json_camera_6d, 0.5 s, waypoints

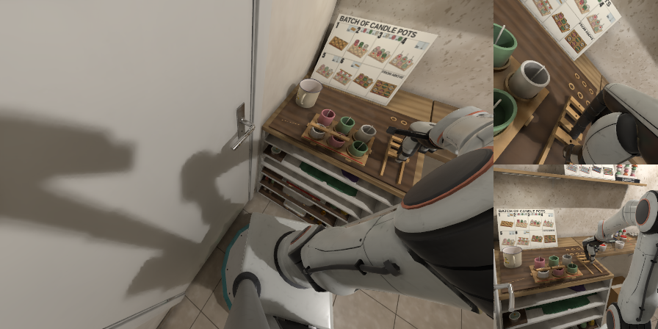R 584 -35 623, 21 56 80, 56 -74 38, 1, tips 21 50 177, 23 83 178, 9 62 97, -14 57 86, -30 57 78. Camera 578, 0 -51 -86
{"arm": {"position": [0.584, -0.035, 0.623], "rotation": [-0.804, -0.370, 0.466, 0.558, -0.740, 0.376], "gripper": 0.001, "thumb": [0.021, 0.050, 0.177], "index": [0.023, 0.083, 0.178], "middle": [0.009, 0.062, 0.097], "ring": [-0.014, 0.057, 0.086], "little": [-0.030, 0.057, 0.078]}}

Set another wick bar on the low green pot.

{"arm": {"position": [0.482, -0.089, 0.597], "rotation": [-0.804, -0.370, 0.466, 0.558, -0.739, 0.378], "gripper": 0.000, "thumb": [0.022, 0.058, 0.175], "index": [0.024, 0.076, 0.176], "middle": [0.009, 0.063, 0.091], "ring": [-0.015, 0.060, 0.081], "little": [-0.030, 0.059, 0.074]}}
